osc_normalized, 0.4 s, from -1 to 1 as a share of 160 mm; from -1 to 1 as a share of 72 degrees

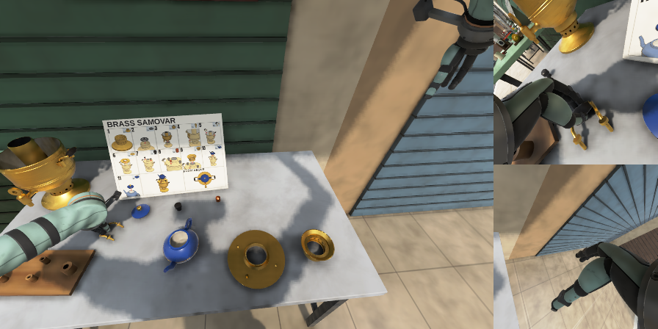R 520 -440 480, 1 0 -100, 50 -87 1, 81, tips 13 -10 103, 18 89 104, 3 90 105. L 554 423 16, 11 -14 -98, -26 -96 10, 14, tips 13 -25 104, 20 -51 105, 5 -52 105. Base. Camera 163 -9 629, 73 -9 -67, -10 -99 2

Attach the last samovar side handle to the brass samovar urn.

[0.000, 0.000, 0.000, 0.000, 0.000, 0.000, -1.00, 0.000, 0.000, 0.000, 0.000, 0.000, 0.000, 0.000, 0.000, 0.000, -0.011, 0.004, 0.164, 0.013, -0.007, -0.007, 0.99, 0.000, 0.000, 0.000, 0.000, 0.000, 0.000, 0.000, 0.000, 0.000, 0.000, 0.000, 0.000]
